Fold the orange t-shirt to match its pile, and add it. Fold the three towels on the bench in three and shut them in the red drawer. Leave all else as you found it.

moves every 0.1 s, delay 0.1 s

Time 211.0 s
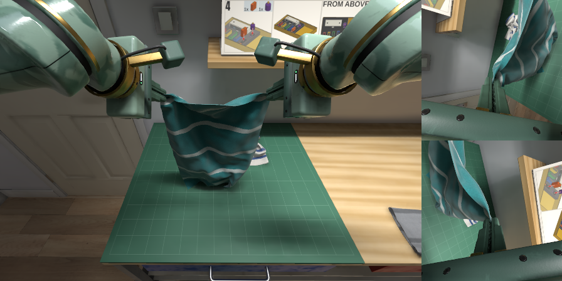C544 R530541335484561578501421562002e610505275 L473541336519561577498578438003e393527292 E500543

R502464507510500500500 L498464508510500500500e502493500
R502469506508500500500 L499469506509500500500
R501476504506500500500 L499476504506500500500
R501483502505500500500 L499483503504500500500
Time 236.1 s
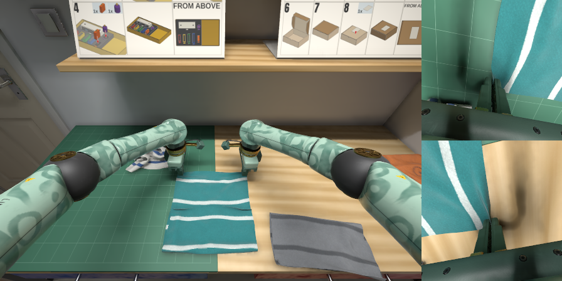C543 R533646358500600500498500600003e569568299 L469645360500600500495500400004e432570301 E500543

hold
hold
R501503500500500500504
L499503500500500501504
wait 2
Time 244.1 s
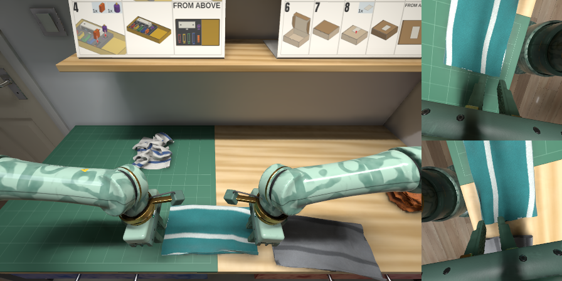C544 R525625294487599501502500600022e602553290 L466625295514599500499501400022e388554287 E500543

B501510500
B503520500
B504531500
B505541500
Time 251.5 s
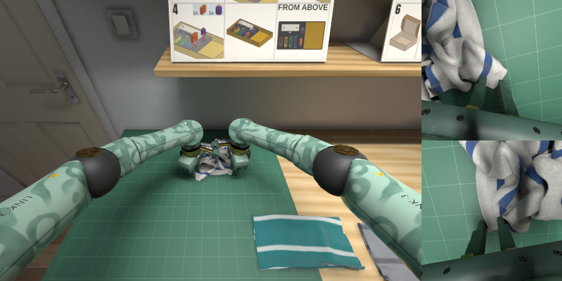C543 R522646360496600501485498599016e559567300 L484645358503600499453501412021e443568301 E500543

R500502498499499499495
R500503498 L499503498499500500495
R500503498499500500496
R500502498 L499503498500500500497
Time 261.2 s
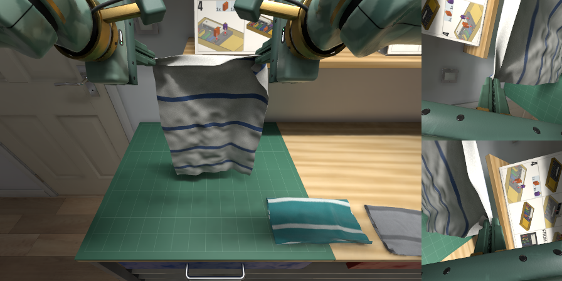C544 R522528339483549585501413550003e603512285 L470528340520550584499586450002e389516285 E500543

R508503526 L510502527500499501500
R507505538 L508504539
R503505545 L503506545
R500506547 L500506546501500499500
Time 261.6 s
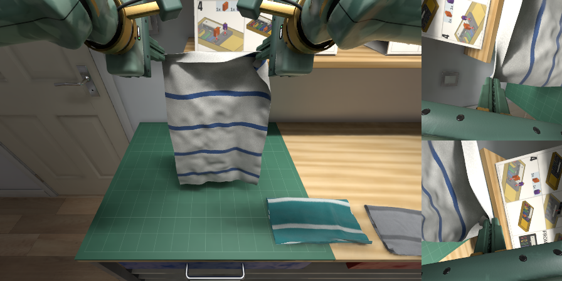C544 R525529349484549585501414550003e603516286 L473529350519550584498586449002e393518290 E500543

R500506545 L499506544
R501506538500500500500 L501506538500500500500
R501507527498500500500 L501507527498500500500
R501512507493500500500 L500512507494500500500
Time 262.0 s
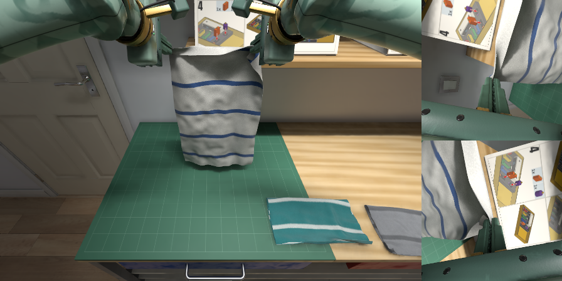C544 R525532368484550585501414551003e598522291 L474532369519550584499586449002e399523295 E500543

R500517487489500500500 L499518487490500500500
R499523471486500500500 L499524471486500501500
R500528464484500500500 L500527463484500501500
R500530461483500500500 L500529460483500500500
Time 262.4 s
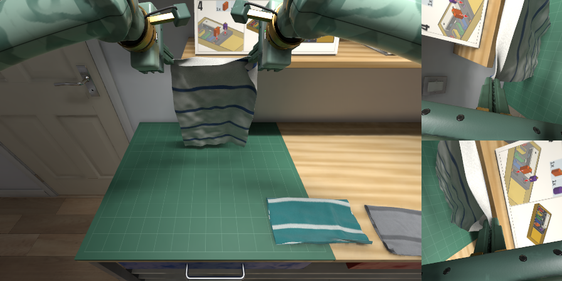C544 R525539365484561577501422562003e598522292 L474539366519561577499578438002e399524295 E500543

R500531459483500500500 L499531460482500500500
R500531458483500500500 L499531459482500500500
R500531458482500500500 L500531458482500500500
R500532459482500500500 L500532458482500500500
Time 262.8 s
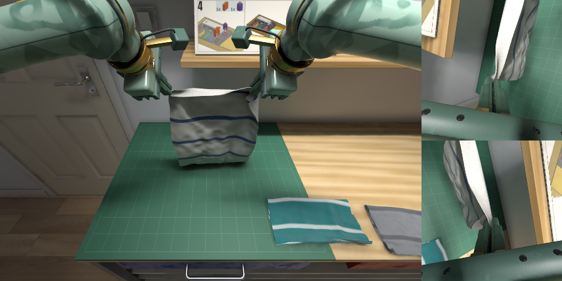C544 R525554346483579559502441581003e602522289 L473554347519579558499559419002e395524292 E500543

R500533459482500500500 L499533458482500500500
R500534459482499500500 L499534458482500500500
R499535458482499500500 L499535459482500500500
R500536459483500500500 L499536459483500500500
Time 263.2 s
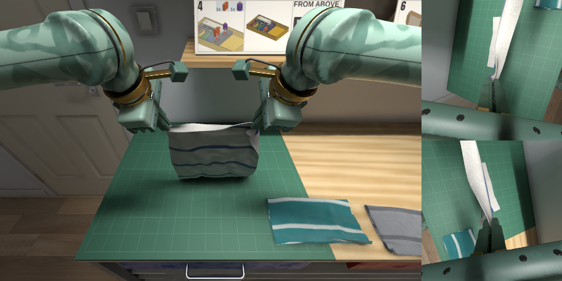C544 R524566331482590540502460592003e604524288 L473566331519590539499540408002e393525291 E500543

R500536460483500500500 L500535460483501500500
R500536461484500501500 L500536460484501500500
R500537461484500501500 L500536461485500500500
R500538463486500501500 L499537463486500500500
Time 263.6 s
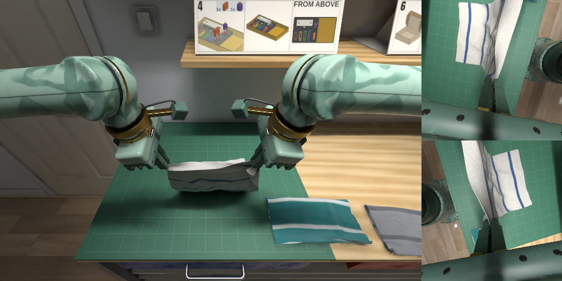C544 R524581314481597518502482598003e605529288 L473581315520597517498518402002e391531291 E500543

R500538464487500500500 L499537464487500500500
R500537466488500500500 L500538466488500500500
R500537468488500500500 L500537467488500500500
R500537470489500501500 L500536470489500499500
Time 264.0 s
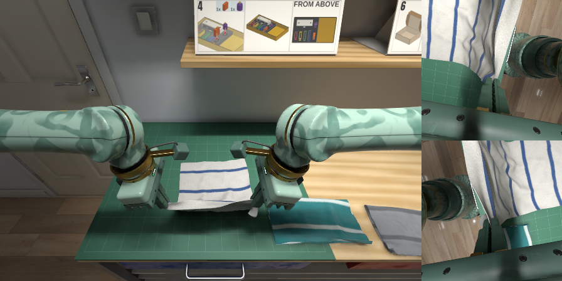C544 R524598299481598499502501600003e606538288 L472598300519598498498499400002e390540291 E500543

R500536472491500501500 L499535472490500499500
R500534474492500501500 L499534474492500499500
R500530478493500500500 L500530477493500500500
R500527482494500500500 L500526482494500500500
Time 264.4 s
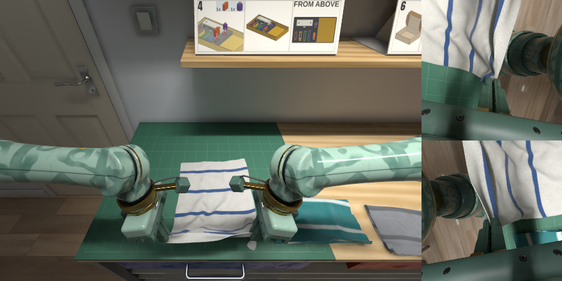C544 R523614287479597485502516599003e607549287 L472614288520597484498484401002e389551290 E500543

R500521486495500500500 L500521486495500500500
R500515491496500500500 L499515491497500500500
R500509495 L499509494498500500500
R500504497 L500504498
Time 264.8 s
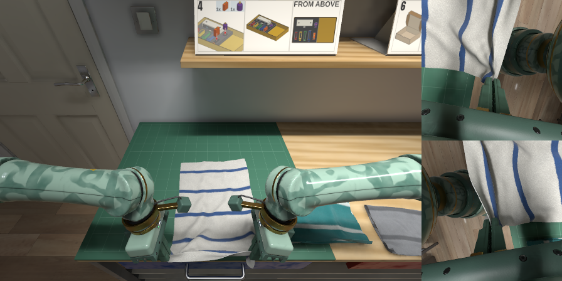C544 R523623281479595477502523597003e606556287 L472623281520595477498477403002e390557288 E500543

L500501499
hold
R501499500499500500500
hold
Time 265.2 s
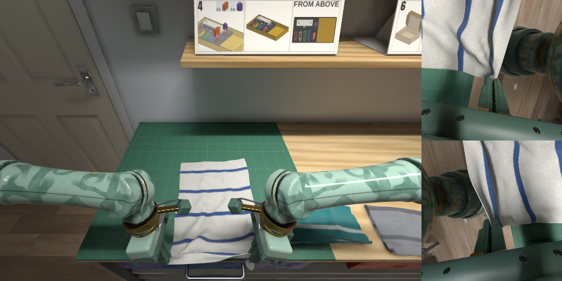C544 R523624280479595477502524597003e606557286 L472624281520595476498476403002e390558288 E500543

hold
R500500500
B503500500
B509499500
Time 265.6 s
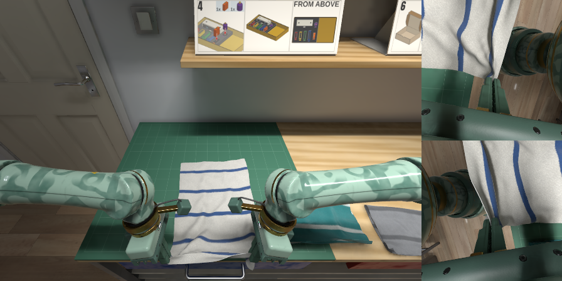C543 R523624280479595476502524597003e606557286 L472624281520595476498476403002e390558288 E500543

B516499499
B520499499
B522498499
B522498500
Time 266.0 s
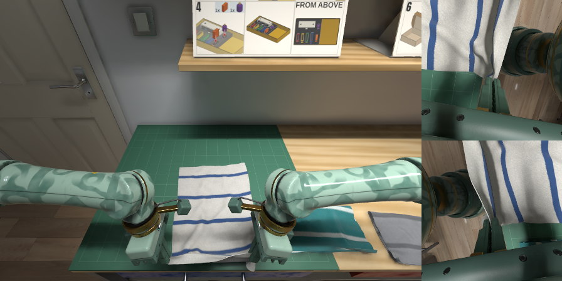C544 R523624280479595476502525597003e606557285 L472624281520595476498476403002e390558287 E500543

B520498500
B516499499
B510499499
hold
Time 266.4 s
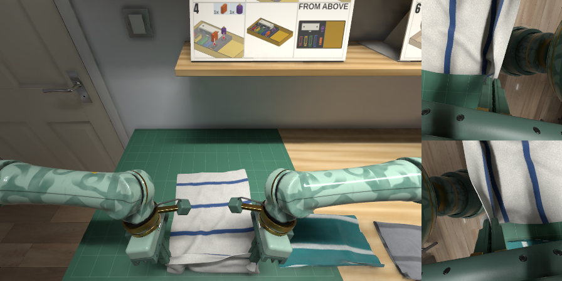C544 R523624280479595476502525597003e606557285 L472624281520595476498476403002e390558287 E500543

L500499498500500500500
hold
hold
hold
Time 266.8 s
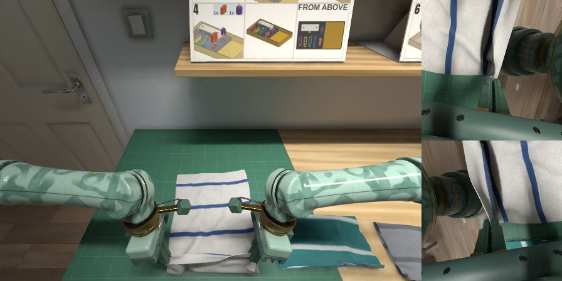C544 R523624280479595476502524597003e606557286 L472624281520595476498476403002e390558288 E500543

R500499504498500500500 L500499503498500501500
R499498510496500499500 L499498507496500501500
R499497517494499498500 L499498513494500501500
R498497521492499498500 L498498516492500502500
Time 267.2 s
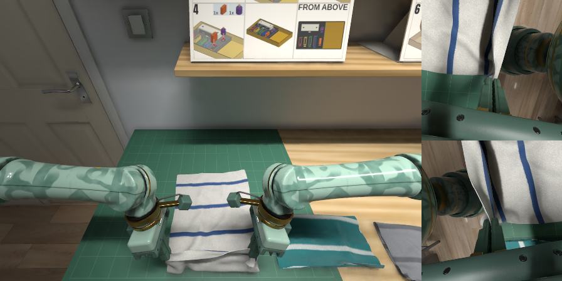C543 R523624283480594473502528596003e605557287 L472624283520594472498472404002e390558289 E500543

R498498522492499498500 L498498517491501503500
R498500522492499498500 L499499517491501503500
R498503522492499498500 L499503517492501503500
R498506521492499497500 L499506517492501503500
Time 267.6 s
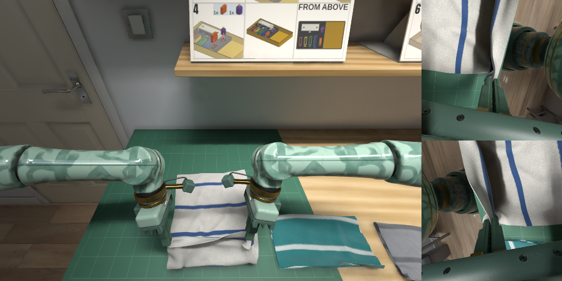C544 R522624293483590461501540592003e599555291 L471624291515590460499460408002e395556292 E500543

R498508521492498497500 L499509517492502503500
R499510520492498497500 L499510516492502503500
R499512519492499497500 L499511515492502503500
R499513518492498497500 L499512514492502503500
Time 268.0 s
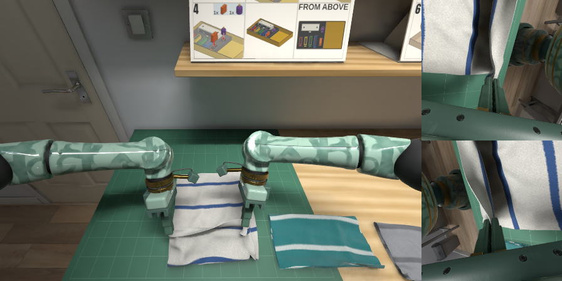C544 R522628301488585449501552586003e590557296 L471628298510585449498448414002e402558296 E500543

R498513518492498497500 L499514513492502503500
R498515517492498496500 L498515513492502503500
R499516516492498496500 L498516513491502504500
R499517515492497497500 L499517511491502504500
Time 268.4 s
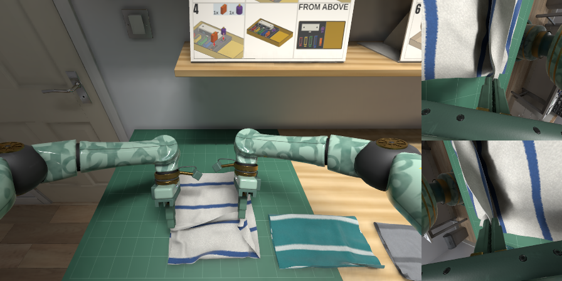C544 R521634309493578438501562578003e578562299 L470634304505578438499438422002e412562299 E500543

R500516513493498498500e462521498 L500516509493502503500
R500514510494498498500e464521495 L500514507495502502500
R500512506496498498500e469516495 L500510505496502501500
R500509503497499498500e475511495 L499508503497501501500
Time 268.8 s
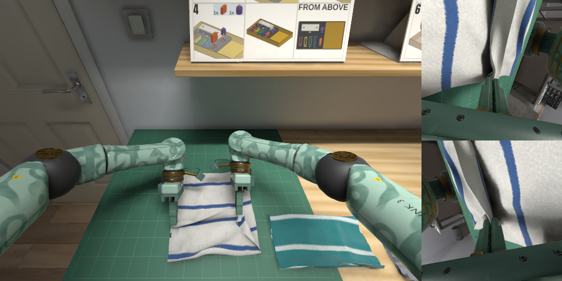C544 R521640314497571429500571571003e561570299 L470640307500571429499429429002e424567301 E500543

R500504502
R500501500 L500501500
hold
hold
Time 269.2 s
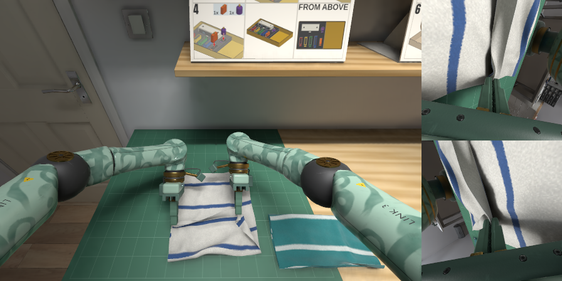C544 R521642315499569428501572569003e555572298 L470642308499570428499428430002e428569300 E500543

R500499500500500500528 L500500499500500500528
hold
hold
hold
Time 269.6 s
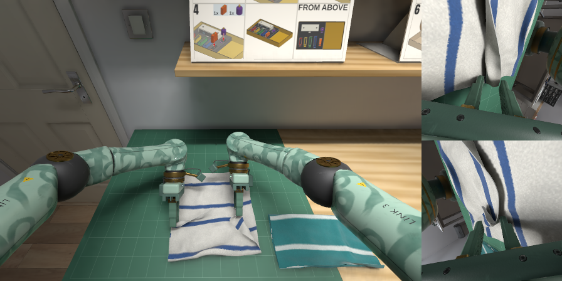C543 R521641315499569428501572569031e555572298 L470641308499569428499428431030e427569301 E500543

hold
R500501500
R500501501 L500501502
R501497504503499500500 L500497507502501500500
R502492509506499500500e516496502 L500493512504501500500
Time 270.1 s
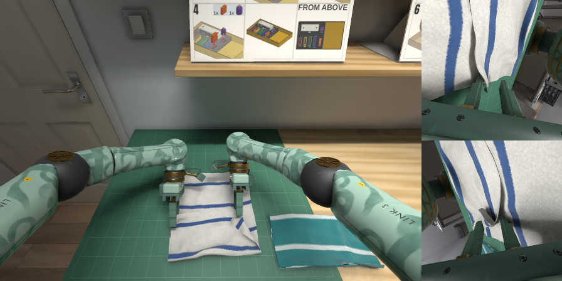C543 R521641315499569428501572569030e554572298 L470641308499569428499428431030e428569301 E500543

R504487514510500500500 L500488516507500500500
R505484515513500500500 L500485518509500501500
R505484514514500500500 L500485520511500500500
R506486513514500500500 L500488521513500500500
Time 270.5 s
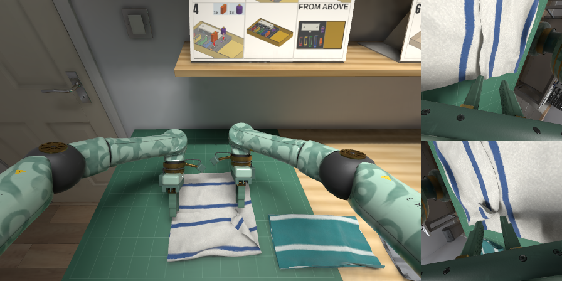C544 R523636321500580440501560580031e564569299 L470636315498577436499436423030e427565302 E500543

R506488513513500500500 L499490520514500500500
R506489512513500500500 L499490519514500500500
R506490511513500500500 L499490519514500500500
R506490510513500500500 L500492518514500500500
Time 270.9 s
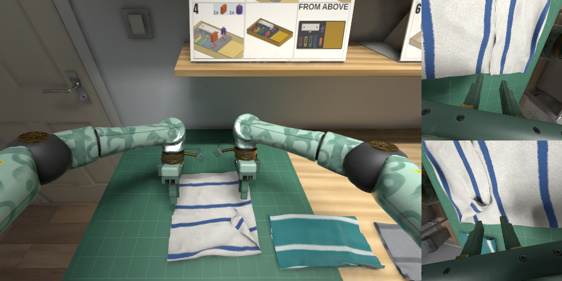C544 R525631326500590457501543590031e574564300 L470632324499588452499452412030e422559303 E500543

R506492510514500500500 L500494517514500500500
R506493509513500500500 L499495516514500500500
R506495506512500500500 L498496515513500500500
R505497504510500500500 L499497512511500500500
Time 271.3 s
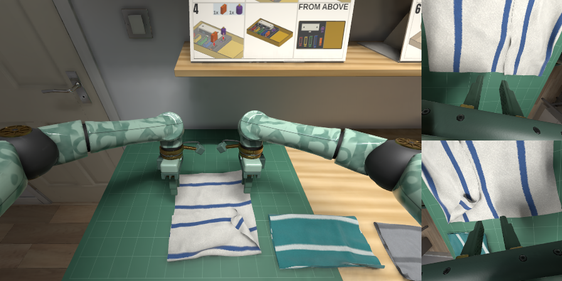C544 R528628331500597475501525597031e582561298 L470629332499596471499471404030e418555303 E500543

R504499502508500500500 L499499508508500500500
R503499501505500500500 L499499505506500500500
hold
R501500500501500500500
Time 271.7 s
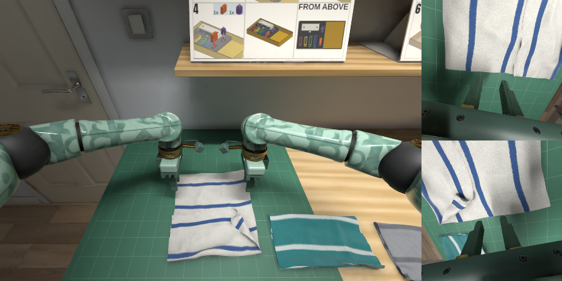C544 R529627332500599486501514599031e587560297 L469629335499598482499482402030e415554302 E500543

L500500500
hold
R499499499500500500495
R495499495501498500500
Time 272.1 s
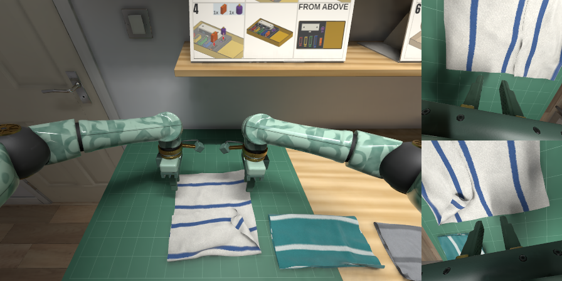C544 R530627332500599486501514599029e587560296 L469629335499598482499482402030e415554302 E500543

R490500490502496500500
R485501485504493501500
R481502480505491501500
R481503479505490501500
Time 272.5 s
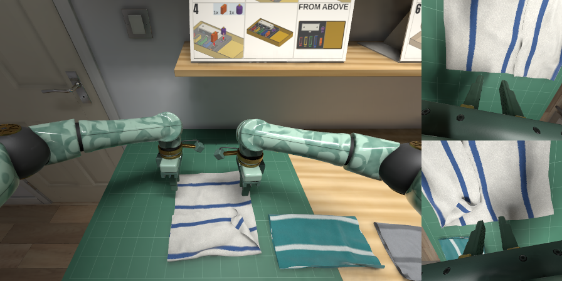C544 R524628327500600491493509599026e587561296 L469629335499598482499482402030e415554302 E500543

R481504479505490501500
R482504478505490501500
R484505477505490501500
R485509476503490500500
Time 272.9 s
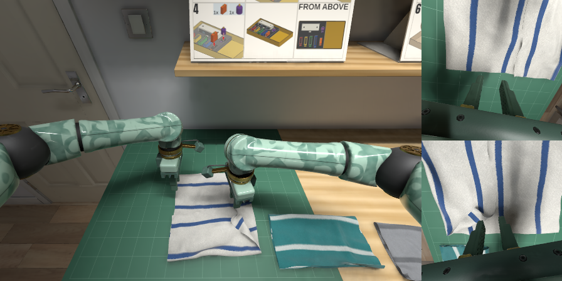C544 R516630318500600498478502598026e585563296 L470629335499598482499482402030e415554302 E500543

R486512475501490500500
R488516476499491500500
R491519480499491500500
R495520487500494500500
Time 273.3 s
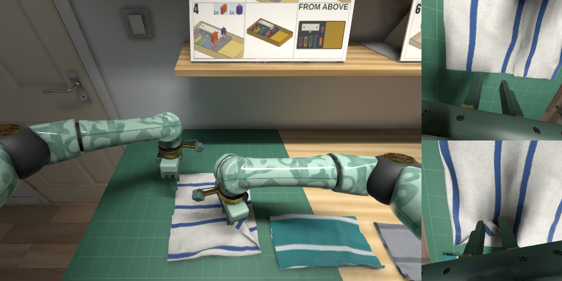C544 R511636308500600500465500594026e582568296 L470629335499598482499482402030e415554302 E500543

R498519493
R500516497
R501512499
R501506500
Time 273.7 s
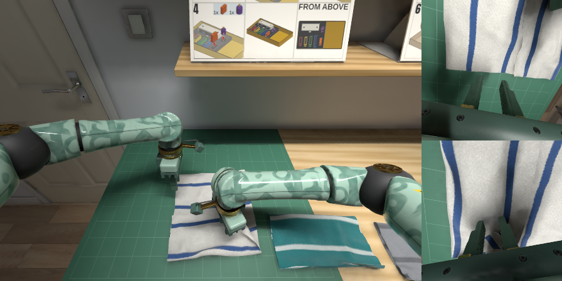C544 R510643306500600500461500592026e580573294 L470629335499598482499482402030e415554302 E500543

hold
hold
hold
R504500501
R508500503500499500500
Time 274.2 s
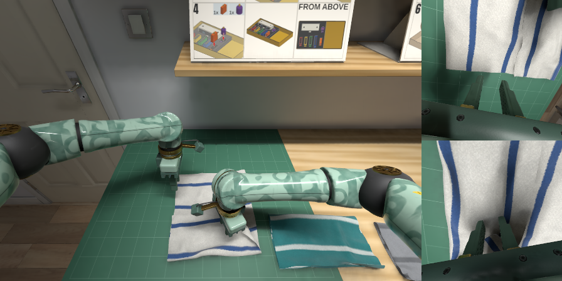C544 R510644306500600500461500592026e580574293 L469629335499598482499482402030e415554302 E500543

R513500505
R516499507
R518499507
R519500507
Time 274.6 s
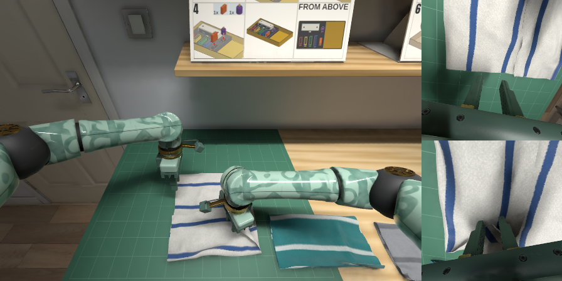C544 R516644308500600500460500592026e584573292 L469629335499598482499482402030e415554302 E500543

R518500507
R519500508
R520499508
R521499507501500501500
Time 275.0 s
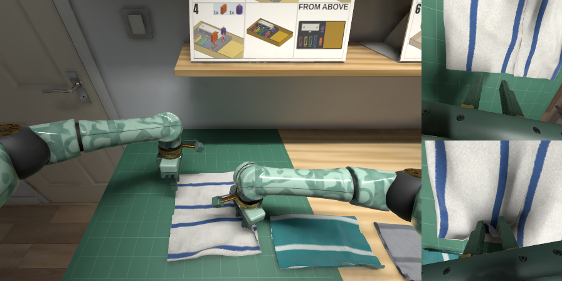C544 R524644311500600500460500592026e591572290 L470629335499598482499482402030e415554302 E500543

R521500507
R521500507500500500500
R520500507
R517499508
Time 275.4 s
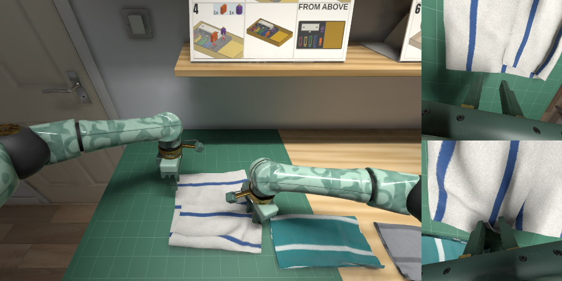C544 R533644315499600500460500592026e598571287 L469629335499598482499482402030e415554302 E500543

R513498508
R510496509
R507490509
R505484510
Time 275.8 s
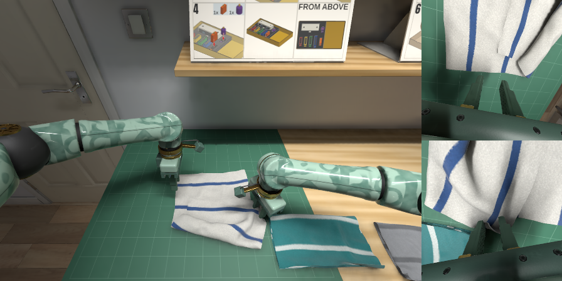C544 R539643318500600500461500592026e601569285 L469629335499598482499482402030e415554302 E500543

R503482511
R502483512500501500500
R500485513500503500500
R499488514500505500500
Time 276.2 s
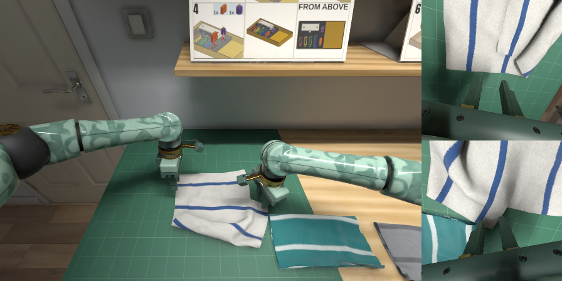C544 R540636323499600500462500592026e602565287 L469629335499598482499482402030e415554302 E500543

R498490515500506500500
R497491516500507500500
R495492517500507500500
R494493518501507500500
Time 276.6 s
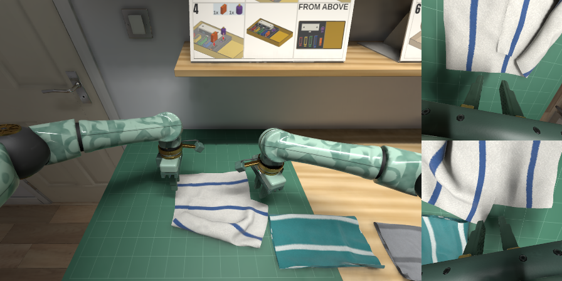C544 R539632330499600500470500595026e599563289 L469629335499598482499482402030e415554302 E500543

R494495517500506500500
R494496516500505500500
R495497513501504500500
R495498509501503500500
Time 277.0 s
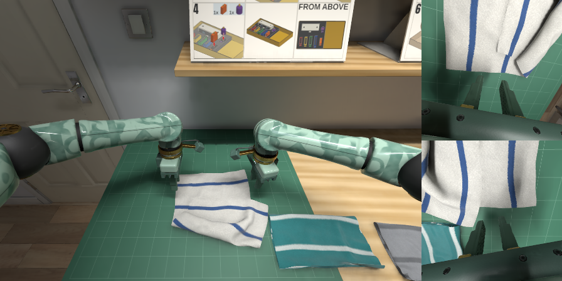C544 R537630337499600500479500598026e594562293 L469629335499598482499482402030e415554302 E500543

hold
hold
hold
hold
hold
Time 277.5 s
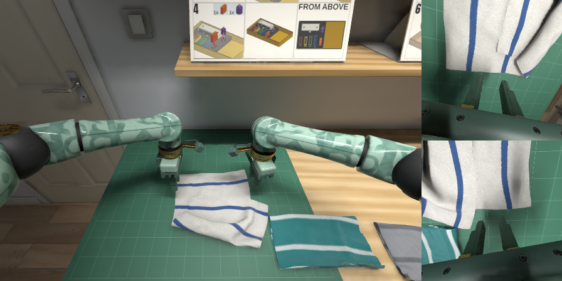C544 R536630339499600500480500598026e592562294 L469629335499598482499482402030e415554302 E500543

R501500497500503500505 L502501498501500499497
R503501494500506500500 L505502496502500499500
R505502490500509499500 L508503494503500500500
R507503487500512499500 L510503492504500500500
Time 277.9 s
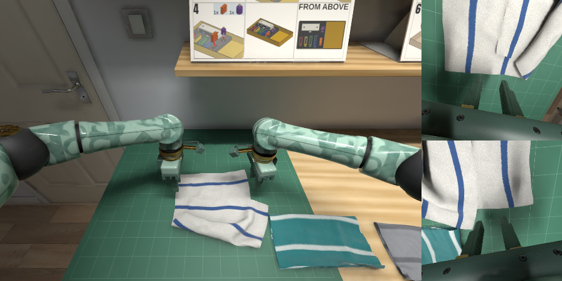C544 R537631337500600500488500599031e594562293 L471630334499599485498485401030e415555302 E500543

R508503486499513500500 L511504492504500500500
R507503485499513500500 L511504492504500500500
R507503485500514500500 L512504492504500500500
R507503486500513500500 L512504492505500499500
